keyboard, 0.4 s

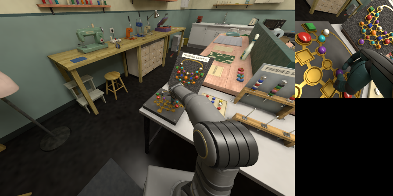R 179 487 490, 0 100 0, 44 0 90, 8, tips 15 24 90, 15 51 92, 5 38 53. Base. Head 8 42. Camera 528, 0 68 74, 100 0 0

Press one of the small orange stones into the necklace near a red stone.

> d13 r32 s33 z7 thumb -1 -2 0 index -1 6 0 middle 0 -1 7
